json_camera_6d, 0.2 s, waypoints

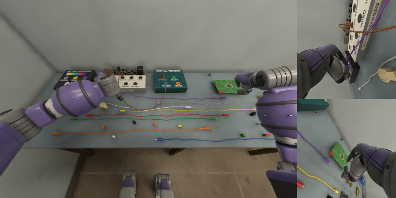R 481 -50 515, 50 50 71, 0 -82 57, 8, tips 18 31 106, 18 64 107, 7 43 75, -10 40 66. L -289 -66 552, -79 32 52, -5 81 -58, 1, tips 18 -34 107, 19 -56 108, 6 -44 63, -10 -42 56. Base. Head 0 55. Camera 1325, 0 -57 -82
{"right": {"position": [0.481, -0.050, 0.515], "rotation": [-0.866, 0.288, 0.408, -0.003, -0.819, 0.573], "gripper": 0.008, "thumb": [0.018, 0.031, 0.106], "index": [0.018, 0.064, 0.107], "middle": [0.007, 0.043, 0.075], "ring": [-0.010, 0.040, 0.066]}, "left": {"position": [-0.289, -0.066, 0.552], "rotation": [0.610, 0.482, 0.628, -0.048, 0.815, -0.578], "gripper": 0.001, "thumb": [0.018, -0.034, 0.107], "index": [0.019, -0.056, 0.108], "middle": [0.006, -0.044, 0.063], "ring": [-0.010, -0.042, 0.056]}, "base": [0.000, 0.000, 0.000], "head": [0.001, 0.960]}

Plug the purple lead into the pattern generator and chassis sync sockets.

{"right": {"position": [0.480, -0.051, 0.514], "rotation": [-0.865, 0.290, 0.410, -0.003, -0.819, 0.573], "gripper": 0.008, "thumb": [0.017, 0.031, 0.106], "index": [0.018, 0.064, 0.107], "middle": [0.007, 0.043, 0.075], "ring": [-0.010, 0.040, 0.066]}, "left": {"position": [-0.291, -0.066, 0.553], "rotation": [0.612, 0.481, 0.627, -0.048, 0.815, -0.578], "gripper": 0.000, "thumb": [0.018, -0.045, 0.101], "index": [0.020, -0.047, 0.102], "middle": [0.006, -0.044, 0.063], "ring": [-0.010, -0.042, 0.056]}, "base": [0.000, 0.024, 0.000], "head": [0.002, 0.959]}
